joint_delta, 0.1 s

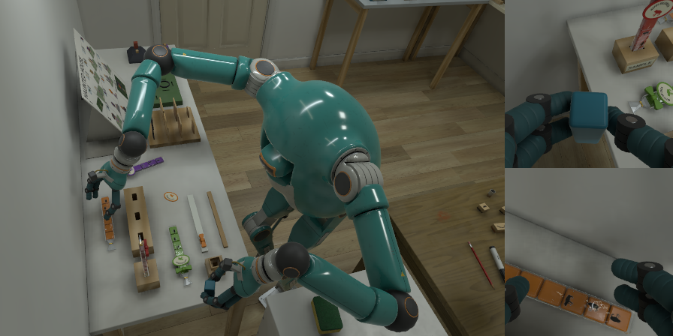R joints 114 57 -95 94 -115 61 -32, 662 -159 77, 54 -4 -84, 20 -96 17, 66, tips 0 -56 146, 12 26 147, -12 27 147. L joints 36 73 8 126 -103 74 -78, 511 279 172, 59 -37 -72, -54 -84 0, 18, tips 0 17 145, 12 -17 146, -12 -17 146. Torso joints 408. Base. Camera 714 620 1040, -42 -53 -74, -85 51 11

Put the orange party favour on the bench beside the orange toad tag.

R509511506493589491335484t500517500i500501500m500499500 L500500500500500500500485t500473486i500522491m500525488 B500500500
